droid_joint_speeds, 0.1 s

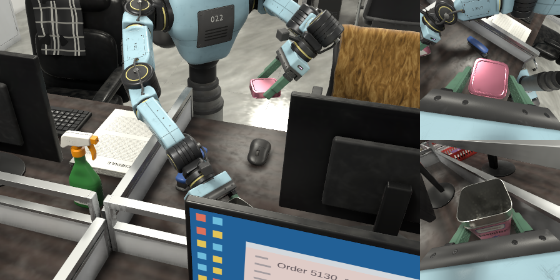R joints 75 26 -73 31 -88 24 -20, 788 -329 66, 85 17 -49, 20 -98 1, 74. L joints 88 -5 -49 39 96 -100 114, 527 -80 240, -27 -61 -74, -92 40 1, 81. Torso joints 127. Camera 1414 -722 851, -71 38 -59, 47 88 -1

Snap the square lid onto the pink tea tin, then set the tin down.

[0.16, 0.74, -0.33, 1.36, -0.59, 0.10, 1.03, 0.42, 0.01, -0.02, 0.00, -0.03, 0.00, 0.00, -0.01, 0.35, 0.000]
